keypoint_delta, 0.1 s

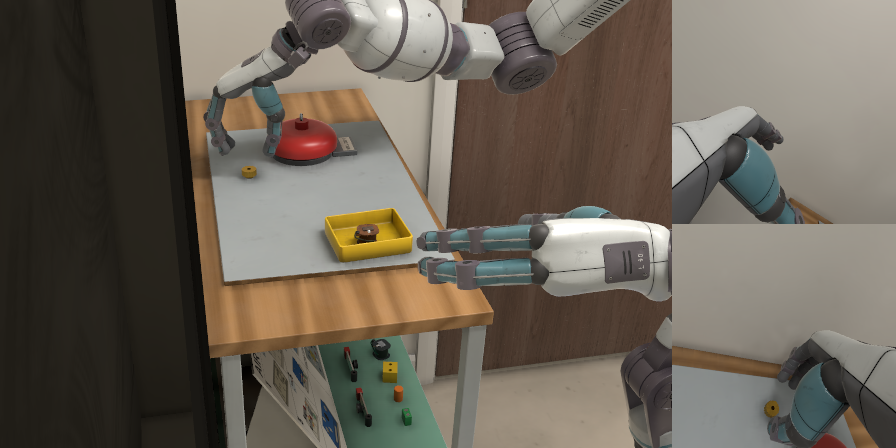R -145 613 1303, 0 100 -1, -97 0 26, 52, tips 21 21 153, 33 94 155, 9 94 155. L 148 441 725, -63 33 70, 77 16 61, 119, tips 21 13 152, 30 -130 154, 6 -130 154. Base. Camera 684, 0 51 86, 100 0 0

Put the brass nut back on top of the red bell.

R501502500495500502504500499t500501501i500499500m500499500 L500501500 B500500500
